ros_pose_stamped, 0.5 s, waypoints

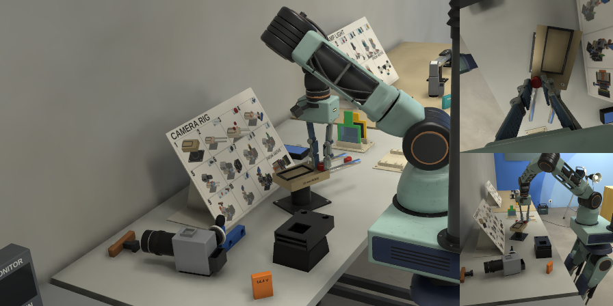R 408 -238 126, 0 0 -100, 100 -4 0, 23. Base. Camera -401 1293 870, 55 -75 -38, -83 -55 -10
pose: {position: {x: 0.4079, y: -0.2378, z: 0.1262}, orientation: {x: -0.720, y: -0.694, z: -0.001, w: 0.001}}
gripper: {position: 0.0234}
base: {forward: 0.0000, left: 0.0000, turn_left: 0.000}

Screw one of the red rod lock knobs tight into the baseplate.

pose: {position: {x: 0.4079, y: -0.2387, z: 0.1263}, orientation: {x: -0.985, y: -0.170, z: 0.001, w: 0.001}}
gripper: {position: 0.0004}
base: {forward: -0.0002, left: 0.0000, turn_left: 0.000}
